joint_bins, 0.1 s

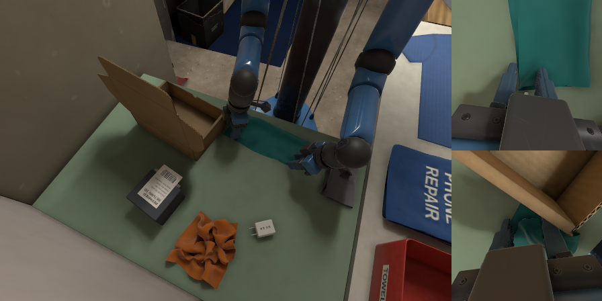R joints -18 8 94 -7 -100 69, 485 -113 24, 8 -11 -99, -79 -61 0, 44. L joints 1 17 79 27 -104 -103, 511 127 29, -14 -45 -88, -96 29 0, 30. Torso joints 703. Base. Camera 889 78 702, -41 -23 -88, -45 89 -2

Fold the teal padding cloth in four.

128 128 130 128 126 128 118 128 128 130 128 127 128 82 128 128 128 128
